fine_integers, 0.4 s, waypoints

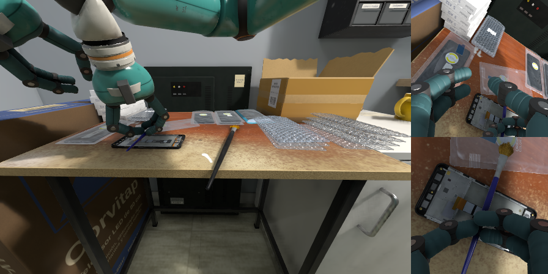R 463 -171 31, 29 -28 -91, -31 -93 19, 0, tips 0 -10 130, 12 3 129, -12 7 132. L 548 -86 145, 57 -58 -59, -42 -82 40, 20, tips 0 19 145, 12 -18 146, -12 -18 147. Camera 156 -64 141, 67 -64 -38, -69 -72 0
46299,-17091,3063,28273,-4024,4914,0,0,-965,13027,1152,250,12897,-1152,728,13154,54792,-8571,14451,23709,-3318,9641,1957,0,1877,14536,1152,-1760,14628,-1151,-1819,14669

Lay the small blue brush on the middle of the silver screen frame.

45967,-16663,1914,28420,-4057,4713,0,0,-629,12764,1152,204,12887,-1151,117,12830,54790,-8586,14443,23724,-3328,9613,1983,0,1865,14538,1151,-1794,14639,-1152,-1818,14657
